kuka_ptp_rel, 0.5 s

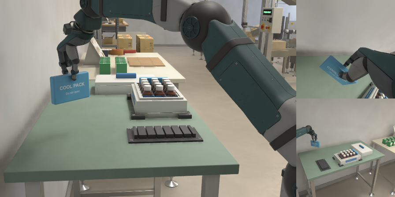R joints 80 40 49 54 -2, 195 -700 198, -2 0 -100, 20 -98 0, 8, tips 15 30 124, 16 61 125, 7 45 63. Torso joints 492. Base. Camera 582 242 393, -56 -79 -26, -82 58 2

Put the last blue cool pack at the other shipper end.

PTP_REL {A1 0.28, A2 -0.08, A3 0.12, A4 -0.04, A5 -0.18}
GRIP(0.0)
SET_base({forward 45.3, left -5.0, turn_left -12.68})
